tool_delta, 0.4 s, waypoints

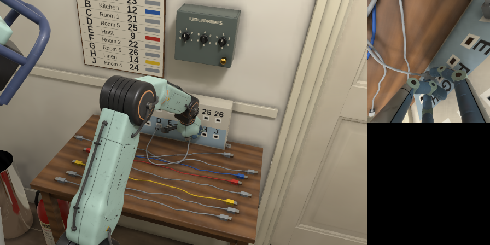R 71 779 1025, 15 88 45, 21 -47 85, 19, tips 0 26 110, 13 3 142, -13 3 143. Base. Camera 843, 3 57 82, 100 -6 0

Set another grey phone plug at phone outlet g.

R501512507500499501485t500500501i487499494m514497493 B500500500
